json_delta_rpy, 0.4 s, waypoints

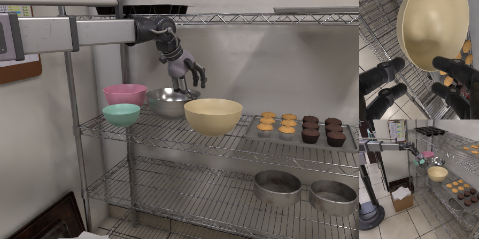R 454 766 208, 26 52 -82, 34 74 58, 32, tips 18 -24 147, 18 24 146, -18 23 146, -18 -24 146. Camera 783 -200 448, -35 88 -32, 93 37 -1

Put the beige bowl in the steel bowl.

{"arm": {"position": {"x": -20.9, "y": 21.1, "z": 1.5}, "rotation": {"roll": 0.9, "pitch": 0.7, "yaw": -1.0}, "thumb": {"thumb_x": 0.0, "thumb_y": -0.2, "thumb_z": 0.1}, "index": {"index_x": 0.0, "index_y": 0.3, "index_z": 0.1}, "middle": {"middle_x": 0.0, "middle_y": 0.3, "middle_z": 0.1}, "ring": {"ring_x": 0.0, "ring_y": -0.4, "ring_z": 0.1}}}
